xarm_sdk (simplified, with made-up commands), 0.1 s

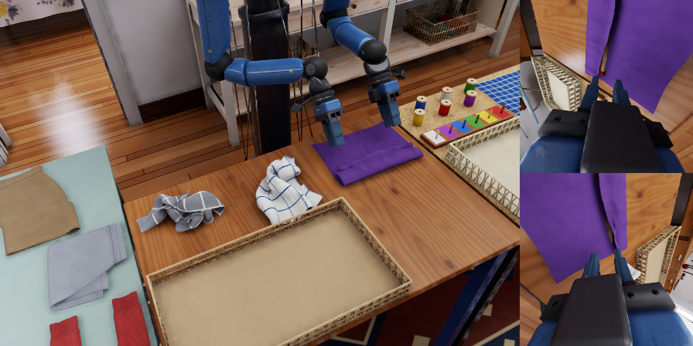R 408 -20 69, 62 -1 -78, 78 0 62, 29. L 410 180 69, 62 0 -78, -78 1 -62, 29. Base. Camera 1200 -554 872, -67 24 -70, 40 91 -7
right.set_servo_cartesian([408.2, -19.5, 68.8, 141.4, 0.3, 89.7])
right.set_gripper_position(266)
left.set_servo_cartesian([410.5, 180.5, 69.4, -141.4, 0.1, -90.3])
left.set_gripper_position(260)
base.move(0.0, 0.0, 0.0)

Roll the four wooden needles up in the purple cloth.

right.set_servo_cartesian([398.2, -19.7, 77.9, 144.2, 0.3, 89.7])
left.set_servo_cartesian([400.7, 180.4, 78.6, -144.9, -0.2, -90.3])
